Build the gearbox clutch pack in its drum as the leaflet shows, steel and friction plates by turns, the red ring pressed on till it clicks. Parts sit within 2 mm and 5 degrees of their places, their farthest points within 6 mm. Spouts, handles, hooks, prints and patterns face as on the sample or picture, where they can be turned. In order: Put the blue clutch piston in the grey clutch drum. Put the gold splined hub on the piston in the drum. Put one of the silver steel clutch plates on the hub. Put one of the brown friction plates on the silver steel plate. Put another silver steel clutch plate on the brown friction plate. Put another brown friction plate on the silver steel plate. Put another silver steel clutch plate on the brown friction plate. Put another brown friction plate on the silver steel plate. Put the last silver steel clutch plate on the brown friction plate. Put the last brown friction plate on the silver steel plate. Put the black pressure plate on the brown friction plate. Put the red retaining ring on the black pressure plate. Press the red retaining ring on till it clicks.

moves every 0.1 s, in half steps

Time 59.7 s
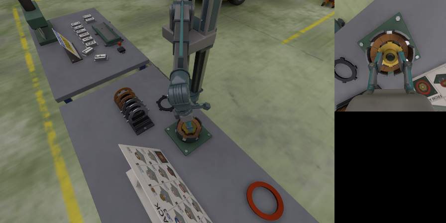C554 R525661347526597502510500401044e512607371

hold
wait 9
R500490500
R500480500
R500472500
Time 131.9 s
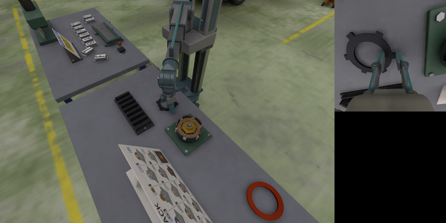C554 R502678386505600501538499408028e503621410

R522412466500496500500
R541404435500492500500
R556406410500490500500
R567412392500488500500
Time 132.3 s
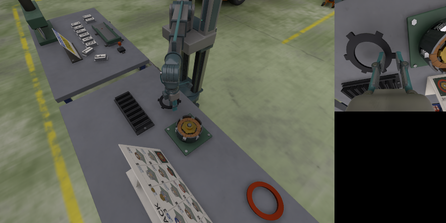C554 R507665379505600501541499409028e507610403

R572418383502486499500
R576428377500484500500
R577438372500484500500
R582456367500482500500
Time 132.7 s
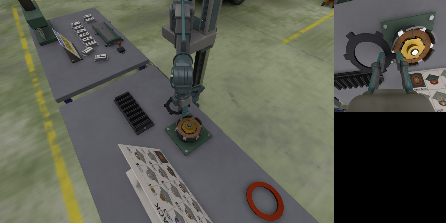C554 R518653360505600502548499412028e516600384

R580472368501482502500
R575498380501482502500
R561516399500484500500
R542530432
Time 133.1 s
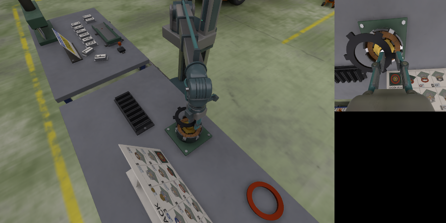C554 R530651341504600503556500417028e527597365

R522534461
R510526484
hold
hold
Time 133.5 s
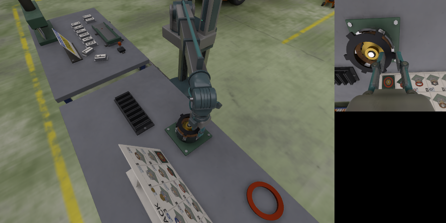C554 R533656336505600502558499419028e529601360

hold
R500500500503500501500
hold
hold
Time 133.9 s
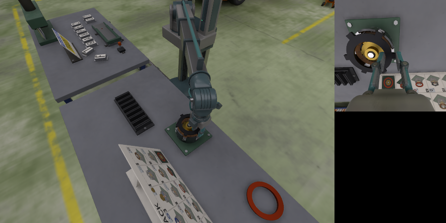C554 R533656336505600503558499419028e530602360

hold
R498510501
R498522501
R496532502499498503500
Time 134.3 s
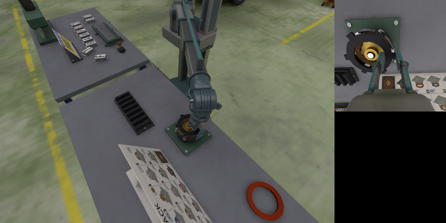C554 R533657336505600503558500419028e529603359

R497534503
R499524503
hold
hold
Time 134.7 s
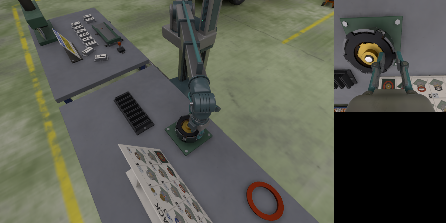C554 R532662337504600502559500419028e530607360

hold
hold
R500500500500500500510
R500500500500500500506
hold
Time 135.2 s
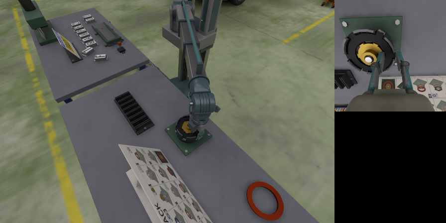C554 R532662337504600502559500419034e530607360

hold
hold
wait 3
R500484500
R504470498499502498500
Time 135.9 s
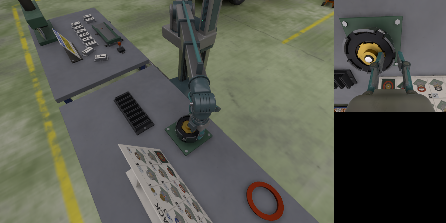C554 R532661337504600502559500419034e530607360

R516460491499510494500
R532462479499518487500
R555474461497532479500
R575488448496544473500
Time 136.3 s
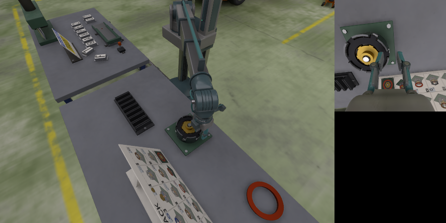C554 R537656333511599501550495413034e530602358

R592500438496556467500
R601504432494562463500
R605508427493564461500
R607510426492564459500
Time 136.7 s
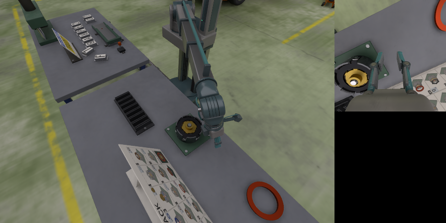C554 R553657323528596491518486403034e535604353

R608512424492566459500
R610516423494566459500
R608520424494566459500
R608524424494566459500
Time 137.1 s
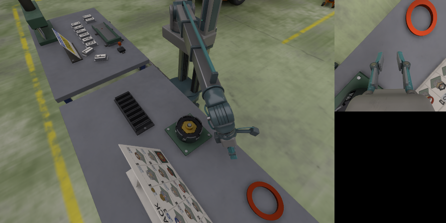C554 R569659311542588476481483403034e542610350

R608530424492566459500
R606532425492566459500
R604536425492566459500
R604538425492564459500
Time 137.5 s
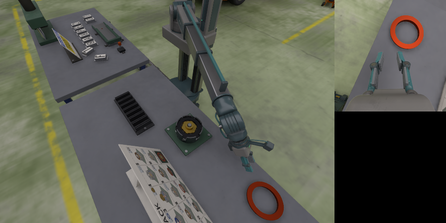C554 R586664299548577458446488417034e553619348

R599536428491562462500
R593536433492558464500
R582536438494546472500
R567538445494534478500
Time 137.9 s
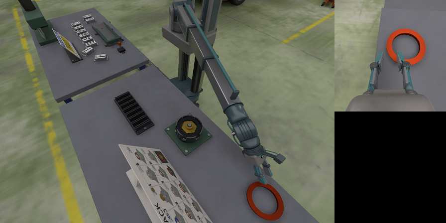C554 R600670289546567442423498436034e567630347

R550536455497522488500
R532530465
R519518480
hold
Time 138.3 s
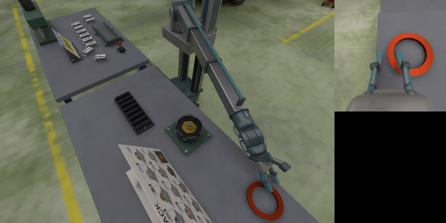C554 R605674284544564438418500442034e574636344

hold
hold
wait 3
R507510490
R511518482
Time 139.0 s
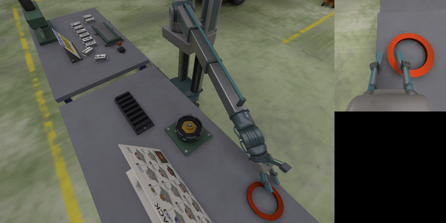C554 R605675283544564437418500442034e575636343

R516526473499498498500
R518526472
R513520481
R508510490
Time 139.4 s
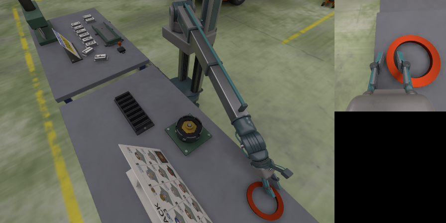C554 R608679279545564438419500442034e577640339

hold
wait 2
R500500500500500500466
hold
hold
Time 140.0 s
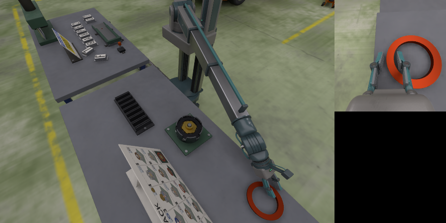C554 R608679279545564438419500442031e577640339

hold
hold
hold
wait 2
R500484500
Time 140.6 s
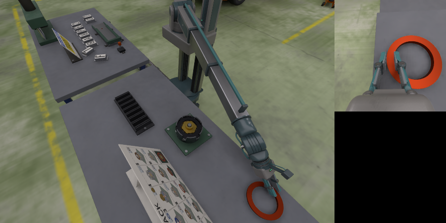C554 R608679279545564438419500442018e577640339

R498468501
R489444509500502500500
R476430524
R451434551500506500500
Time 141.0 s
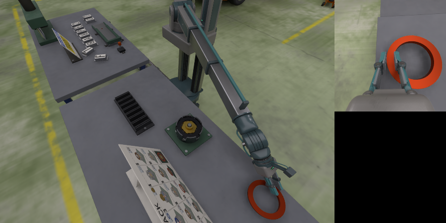C554 R607673280545564438419501442018e576635340

R428448577500508500500
R410460596500510500500
R402466607498510501500
R400470608498510501500
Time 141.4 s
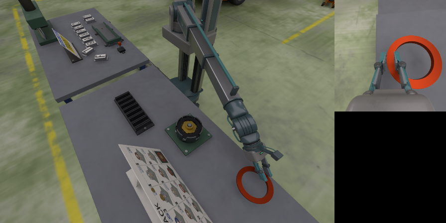C554 R595665293542564436416501446018e566628354

R398470609500512500500
R398470609500512500500
R398470609500512500500
R396470609501510502500
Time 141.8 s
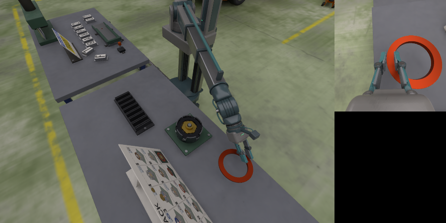C554 R579661309538564433413501451018e554624372

R396470609501510502500
R399470610500510500500
R398472609500512500500
R399472610500512500500
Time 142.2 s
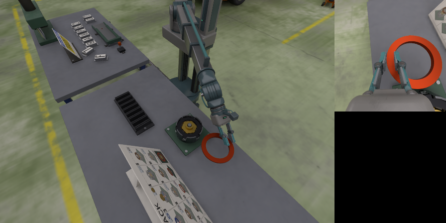C554 R564656326534564431410501456018e542620390

R398470609500512500500
R400470608498510501500
R403474604498510501500
R415490592501510502500
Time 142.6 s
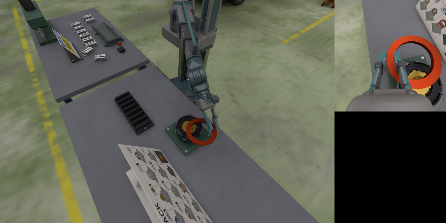C554 R548652343530563429408501461018e530616408

R429506575501508502500
R455522550
R475528527
R490524511
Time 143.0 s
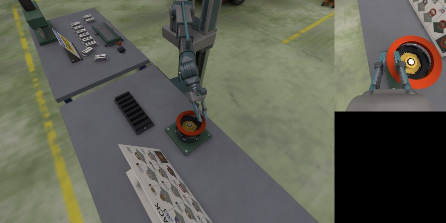C554 R539654352528564428407500464018e524618418

hold
hold
hold
hold
R500510500
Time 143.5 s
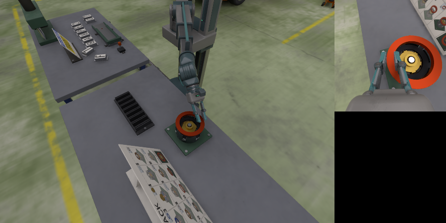C554 R539656353527564428407500465018e523619419

R500520500
R500526500
R498528501
R498520501
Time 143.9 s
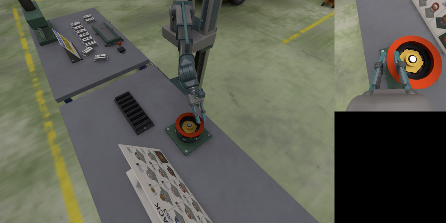C554 R539659353528564428406500465018e523622419

hold
R500504500
hold
hold
R500500500500500500510
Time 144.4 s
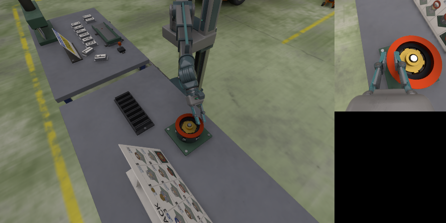C554 R539660353528564428407500464018e523623419

R500500500500500500508
hold
hold
hold
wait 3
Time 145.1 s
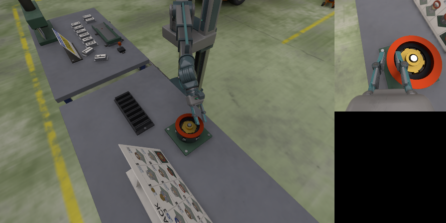C554 R539660353528564428407500464027e523623419

R500488500
R500476500
R500468500
R500468500
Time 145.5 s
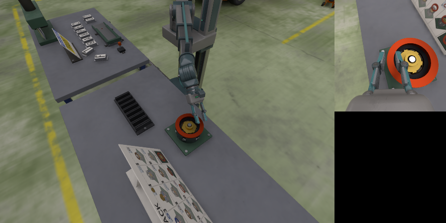C554 R539657353527564428407500464027e523621419

R500478500
hold
hold
hold
hold
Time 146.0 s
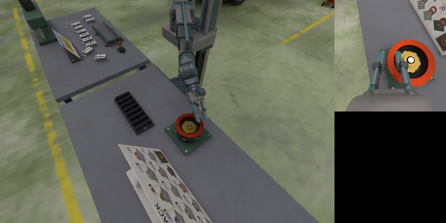C554 R539655353527564428407500464026e523619419

R497500499507500501540
R491502495516500506540
R481504491532500512540
R472506487548500518540
